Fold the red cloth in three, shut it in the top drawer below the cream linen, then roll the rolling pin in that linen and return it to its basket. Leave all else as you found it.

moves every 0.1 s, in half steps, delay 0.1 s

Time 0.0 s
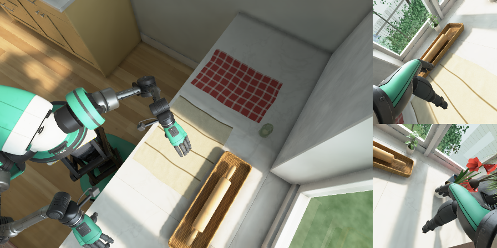C569 R417732238500600500558500419096t515488623i521606624m504606625r487607622l472604602e326717236 L482748323499600501442499582096t515512623i521394624m504394625r487393622l472396602e445754401

hold
B499501501
B495503503
B490506505
B485510508
R499496507 L499498507 B480513511
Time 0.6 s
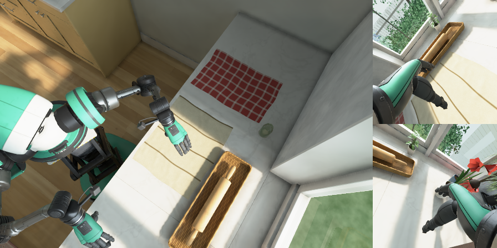C569 R418733240500600500559500419096t515488623i521606624m504606625r487607622l472604602e327717238 L482748326499600501442499581096t515512623i521394624m504394625r487393622l472396602e444754404

B474516513
B470519516
B466522518
B462524520
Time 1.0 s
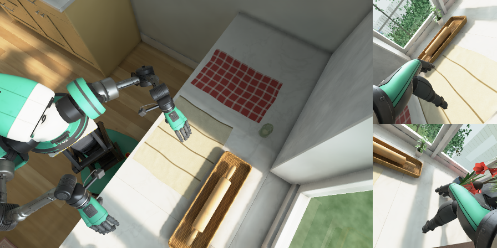C569 R421732254500600500562500421096t515488623i521606624m504606625r487607622l472604602e330717249 L482748343499600501439499579096t515512623i521394624m504394625r487393622l472396602e442754420

B458526522
B455528524
B453530525
B451531526
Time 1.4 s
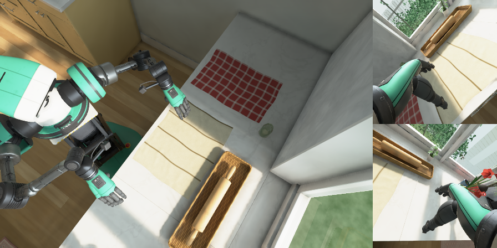C569 R425732279500600500566500425096t515488623i521606624m504606625r487607622l472604602e334717269 L480748371499600501434499575096t515512623i521394624m504394625r487393622l472396602e435754445

B449532527
B448532527
B448532527
B448532528
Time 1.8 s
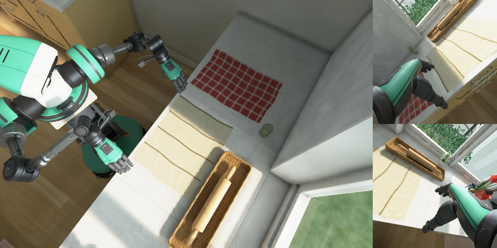C569 R428732310500600500572500430096t515488623i521606624m504606625r487607622l472604602e338717293 L476748406499600500429499570096t515512623i521394624m504394625r487393622l472396602e426754477

B449532527
B451531526
B453529525
B455528524
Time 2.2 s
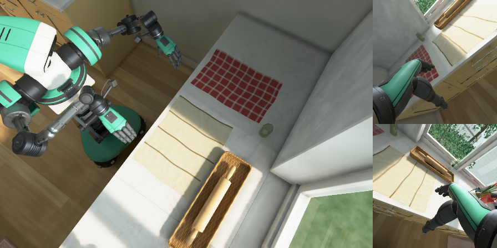C569 R428732342500600500577500436096t515488623i521606624m504606625r487607622l472604602e340717317 L469748441499600500424499565096t515512623i521394624m504394625r487393622l472396602e414754507

B458526522
B461524520
B465522518
B470520516
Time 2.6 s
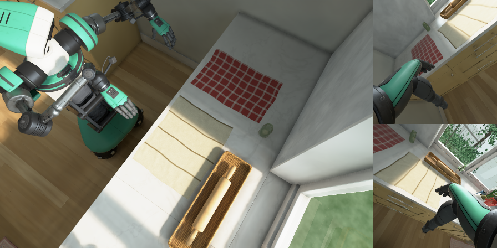C569 R426732368500600500581499441096t515488623i521606624m504606625r487607622l472604602e340717338 L461748470499600500420499560096t515512623i521394624m504394625r487393622l472396602e401754532

B475516514
B479513511
B484510508
B490507506
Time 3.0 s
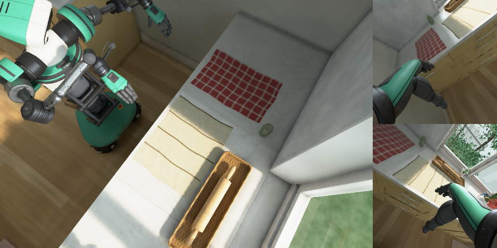C569 R424732385500600499583499444096t515488623i521606624m504606625r487607622l472604602e339717351 L455748488499600500418499557096t515512623i521394624m504394625r487393622l472396602e393754547

B495503503
hold
hold
hold
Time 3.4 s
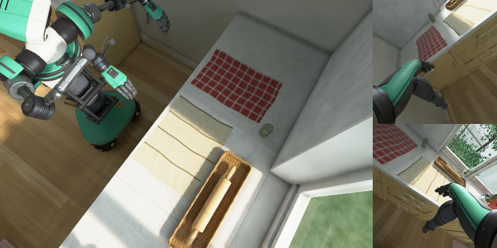C569 R424732389500600500584500445096t515488623i521606624m504606625r487607622l472604602e339717354 L453748492499600500417499556096t515512623i521394624m504394625r487393622l472396602e391754551

hold
hold
R489508485t500504501i500496501m500496500r500496500l500497502
R478518465t500510501i500490501m500490500r500490500l500493504
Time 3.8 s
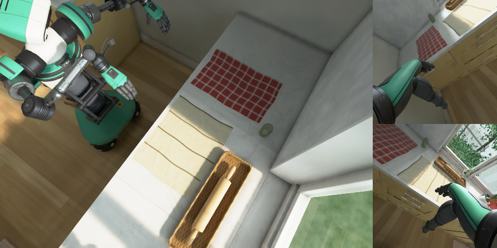C569 R424732389500600500584500445096t515488623i521606624m504606625r487607622l472604602e339717354 L453748492499600500417499556096t515512623i521394624m504394625r487393622l472396602e391754551

R460532439t500511501i500488501m500488500r500488500l500491504
R449540424t500513500i500488500m500488500r500488500l501491504
R440548413t500512500i500489500m500488500r500488500l501492503
R439548412t500512500i500489500m500488500r500488500l500491502
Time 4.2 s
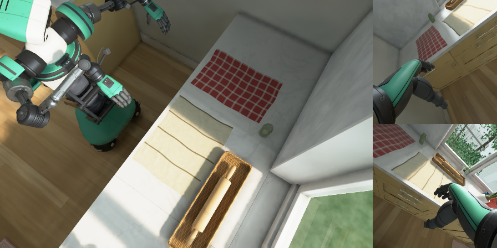C569 R417738378501600500584499445077t515501624i521592626m504593625r488594622l472595607e330722345 L453748492499600500417499556096t515512623i521394624m504394625r487393622l472396602e391754551

R440548411t500502500i500500499m500499500r500494500
R442548412t500512500i500495500m500498500r500495500l500494500
R442548412t500501500i500498500m500497500r500498500l500498500
R442548412t500503500i500495500m500495500r500497500l500497500
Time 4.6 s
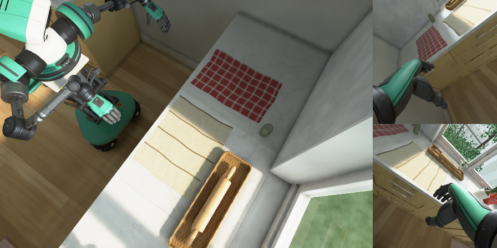C569 R406748360501600500584499445060t515511625i521585625m504586625r488583622l472585609e313729335 L453748492499600500417499556096t515512623i521394624m504394625r487393622l472396602e391754551

R442546415i500499500m500499500
R443544419t501517497i500492499m500497499
R453538430t500501500i500499500m500498500
R461532442m500498500
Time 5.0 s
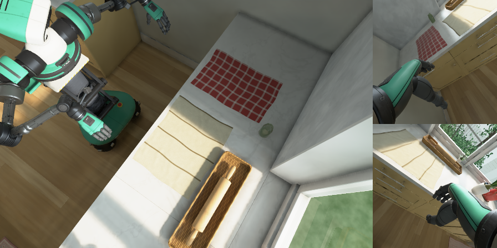C569 R394757343501600500584499445048t515517624i521579625m504582625r488580622l472582609e295734330 L453748492499600500417499556096t515512623i521394624m504394625r487393622l472396602e391754551

R472524457
R479516469
R490508484
R497502495
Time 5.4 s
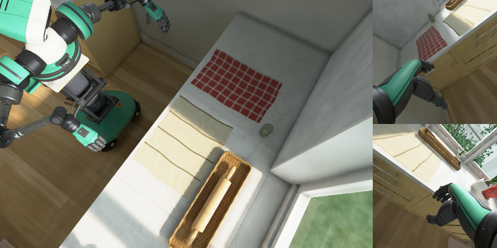C569 R388762334501600500584499445049t515515624i521579625m504580625r488580622l472582609e285736330 L453748492499600500417499556096t515512623i521394624m504394625r487393622l472396602e391754551

hold
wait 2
L500502497499500502500
L502508491497498503500
L505514486496496505500e505514491
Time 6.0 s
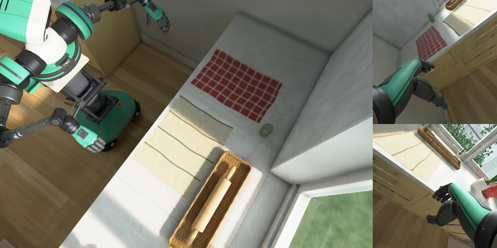C569 R388763332500600500584500445050t515515625i521579625m504580625r488580622l472582609e285736330 L453748491499600500417499556096t515512623i521394624m504394625r487393622l472396602e391754551

L504518480493496508500e510518485
L505522470491496508500e511522481
L506528460489496509500e513522479
L504530450488496511500e518524473
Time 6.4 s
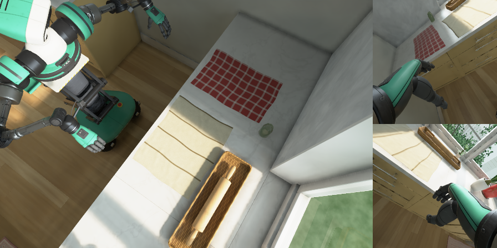C569 R388763332500600500584500445050t515515625i521579625m504580625r488580622l472582609e285736330 L454752486494600495415497553096t515512623i521394624m504394625r487393622l472396602e392757549

L503532439488496514500e523526467
L502532428488496514500e527524460
L500528415488498514500e529522454
L493526404488498514500e532520448
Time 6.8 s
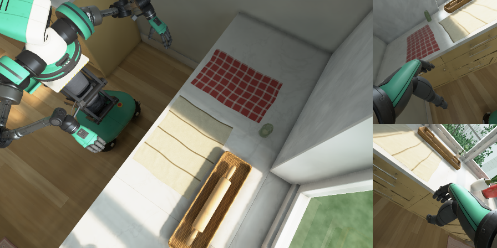C569 R388763332500600500584499445050t515515625i521579625m504580625r488580622l472582609e285736330 L455759473485598487415494552096t515512623i521394624m504394625r487393622l472396602e397761543

L487522393491500513500e536516444
L481518385494502510500e538510438
L475514380495504509500e538502435
L467508376496504505500e538494432
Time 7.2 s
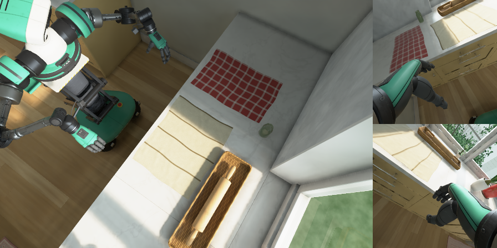C569 R388763332500600500584500445050t515515625i521579625m504580625r488580622l472582609e285736330 L452763451476596482416489553096t515512623i521394624m504394625r487393622l472396602e404764531

L462502376499504502500e539486431
L456500380503506500500e538478429
L454498385505506497500e535468430
L452494394505504494500e531462434
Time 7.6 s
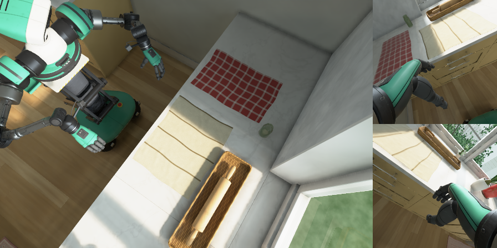C569 R388763332500600500584500445050t515515625i521579625m504580625r488580622l472582609e285736330 L445764429474595484418487555096t515512623i521394624m504394625r487393622l472396602e413762517

L452496405506504490500e527458439
L455498415506502487500e523456443
L460498428508502485500e518452449
L465498440509500484500e514452454
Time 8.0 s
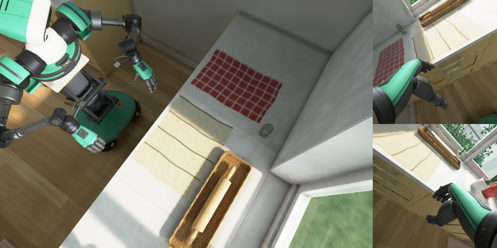C569 R388763332500600500584500445050t515515625i521579625m504580625r488580622l472582609e285736330 L436763409480597490419489557096t515512623i521394624m504394625r487393622l472396602e418753504

L471498451509500484500e510452458
L476500458506498484500e507456464
L484500467506498484500e505460470
L488502477506498487500e503466476
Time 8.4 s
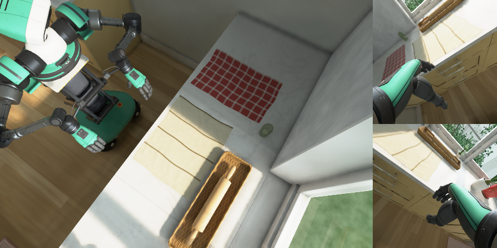C569 R388763332500600500584500445050t515515625i521579625m504580625r488580622l472582609e285736330 L430763398492600497417495556096t515512623i521394624m504394625r487393622l472396602e421743495

L492500482505500488500e502472483
L495500488502500491500e501480490
Le499490492
L498498499
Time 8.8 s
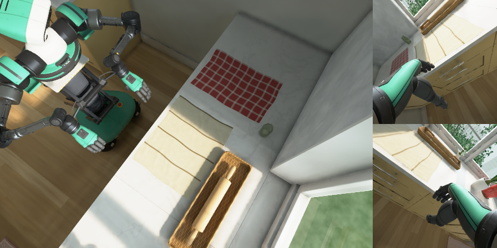C569 R388763332500600500584500445050t515515625i521579625m504580625r488580622l472582609e285736330 L429763394500600500417500556096t515512623i521394624m504394625r487393622l472396602e421738491

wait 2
L500500500
hold
L500504497500500497500t500496501i500504501m500504500r500505500l500503502
L498516493497500492500t500490501i500510501m500510500r500510500l500507504
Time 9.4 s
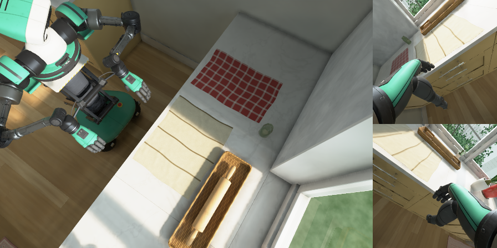C569 R388763332500600500584500445050t515515625i521579625m504580625r488580622l472582609e285736330 L429763394500600500417500556096t515512623i521395624m504394625r487393622l472396602e421737491

L499534486490500484500t500489501i500512501m500512500r500512500l500509504
L501556477484498478500t500487500i500512500m500512500r500512500l501509504
L502570473480498472500t500488500i500511500m500512500r500512500l501508503e498536506
L501578469478500467500t500488500i500511500m500512500r500512500l500509502e496540502
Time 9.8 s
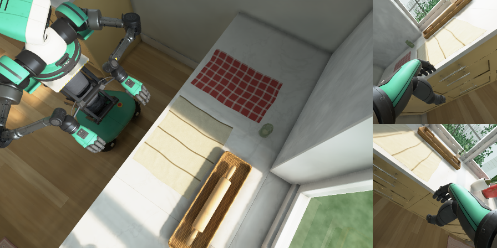C569 R388763332500600500584500445050t515515625i521579625m504580625r488580622l472582609e285736330 L430771391512599493417514554073t515497624i521410626m504408625r488409622l472406607e421741491

L501578469478502467500t500487500i500511500m500512500r500512500l500512501e494544498
L502576470478500467500t500494500i500507500r500507500e490548494
L504574474478500467500t500492500m500502500r500505500l500506500e488550492
L507570477476500466500t500502500m500501500r500501500l500501500e487548491
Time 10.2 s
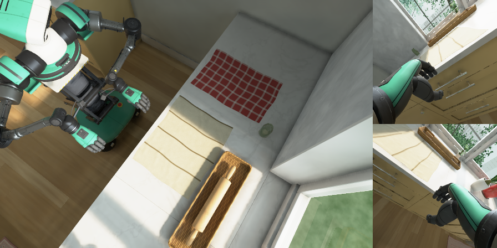C569 R388763332500600500584500445050t515515625i521579625m504580625r488580622l472582609e285736330 L431786384534592478423540550048t515485624i521422626m504422625r488421622l473419609e420749491

L510570479478500465500t500497500i500504500m500504500r500503500l500503500e485550490
L516564482478500465500t501489498i500508499m500504499e482548487
L517562486478500467500t500499500i500501500m500501500r500501500l500501500e481546486
L518556489479500469500t500496500i500503500m500502500r500501500l500501500
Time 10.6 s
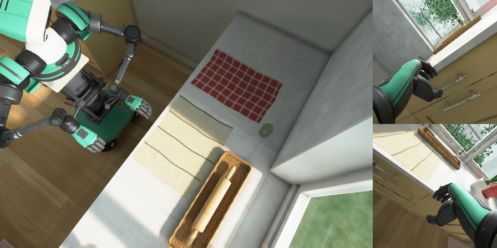C569 R388763332500600500584500445050t515515625i521579625m504580625r488580622l472582609e285736330 L435799379554577465436564542036t516478624i521428625m504425625r488424622l473422609e417759488

L515550489481502470500t499504500i500498500m500501500
L514542491483502474500t500501500m500501500
L512536492486500480500
L510526495489500485500
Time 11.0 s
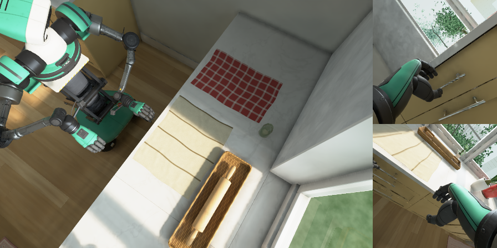C569 R388763332500600500584500445050t515515625i521579625m504580625r488580622l472582609e285736330 L438809377567560456450580533039t515480624i521426625m504426625r488425622l473423609e413767485

L505516497494500489500
hold
L501500498
hold
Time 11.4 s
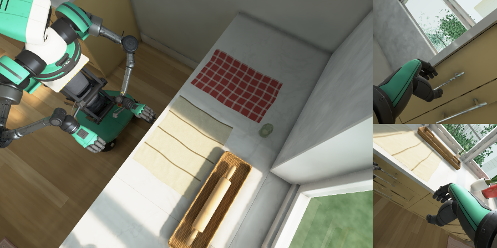C569 R388763332500600500584500445050t515515625i521579625m504580625r488580622l472582609e285736330 L439811376570554454455584530040t515480624i521426625m504426625r488425622l473423609e410771482

hold
L511506494t500499500i500501500m500501500r500502500l500502500
L522514487t500496500i500504500m500505500r500505500l500505500
L531522479r500505500l500506500e494502473
L535526475t500496500i500504500m500505500r500505500l500505500e491502468
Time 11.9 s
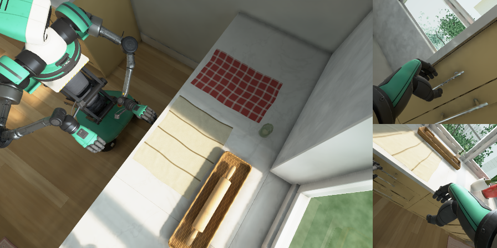C569 R388763332500600500584500445050t515515625i521579625m504580625r488580622l472582609e285736330 L442813374570554454455584530035t515478624i521428625m504428625r488428622l472426609e410771481

L535522478t500497500i500504500m500505500r500505500l500505500
L524516484t500497500i500504500m500505500r500505500l500505500
L512508492t500496500i500504500m500505500r500505500l500505500
Li500504500m500505500r500505500l500505500
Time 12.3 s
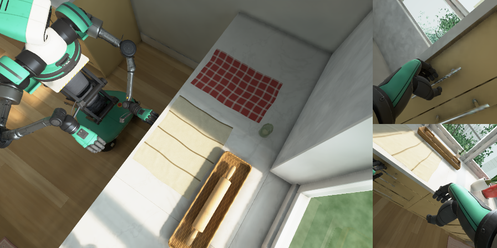C569 R388763332500600500584500445050t515515625i521579625m504580625r488580622l472582609e285736330 L448817370570554454455584530027t515475624i521432625m504434625r488434622l472432609e408772475

Lt499496500i500504500m500505500r500505500l500505500
Lt499496500i500504500m500505500r500505500l500505500
Lt500496500i500504500m500505500r500505500l500505500
Lt500496500i500504500m500505500r500505500l500505500
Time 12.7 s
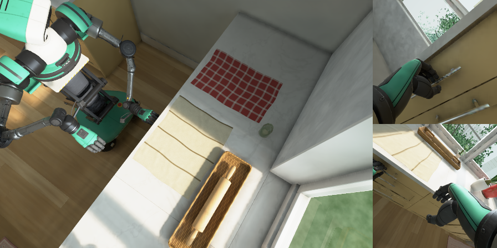C569 R388763332500600500584500445050t515515625i521579625m504580625r488580622l472582609e285736330 L449818370570554454455584530015t515470624i521438625m504441625r488441622l472439609e407772475

Lt500496500i500505500m500505500r500505500l500505500
Lt500496500i500505500m500500499r500501500l500505500
Lt500495500i500505500m500499499
Lt500501500i500505500
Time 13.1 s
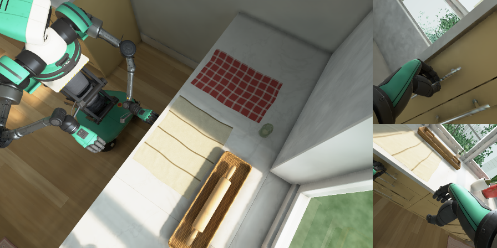C569 R388763332500600500584500445050t515515625i521579625m504580625r488580622l472582609e285736330 L449817370570554454455584530008t515466625i521443626m504443625r487443622l472446609e408772475

Lt501492497i500504498m500504499r500503499
L499500502t503477490i499512494m500508497r500505498
L488502508t505464481i499519490m500511495r501507497
L471500518t505462479i499521489m501512494r501507497
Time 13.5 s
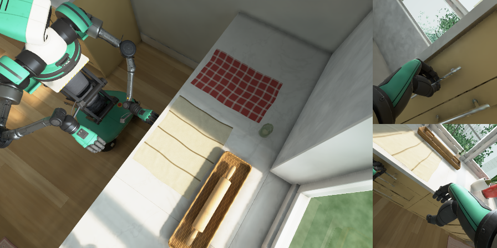C569 R388763332500600500584500445050t515515625i521579625m504580625r488580622l472582609e285736330 L449818370570554454455584530004t515463624i521444625m504444625r487444622l472447609e408772475

L450500533t505464480
L431498546i503522490e508506536
L412498558t505465481e506506542
L404498562m500513494e501510541
